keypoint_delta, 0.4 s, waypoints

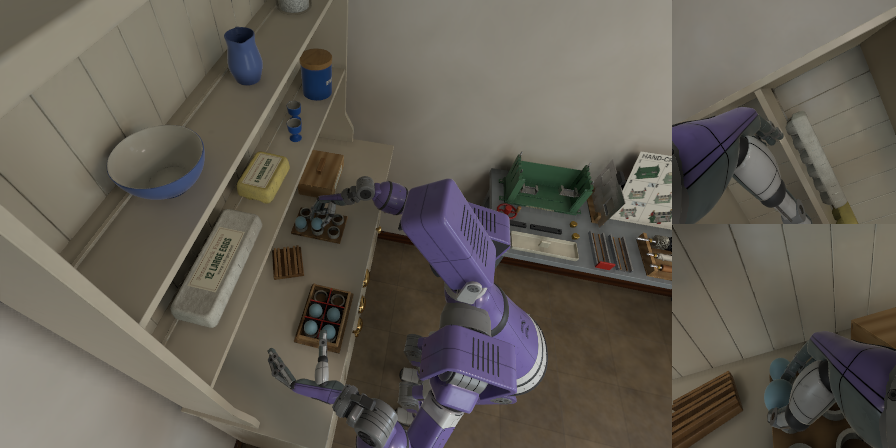R -72 1117 845, -46 68 -57, -78 0 62, 23, tips 15 19 124, 15 71 126, 7 43 68, -10 40 60. L -84 803 267, -32 -11 94, 94 -12 31, 96, tips 15 12 123, 21 -106 124, 4 -106 125, -13 -107 122. Base. Camera 1197, 0 80 60, 100 0 0

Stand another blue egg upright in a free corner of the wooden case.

R498460448526500494543500464t501508499i501492499m500500497r500501498 L500500500 B500500500
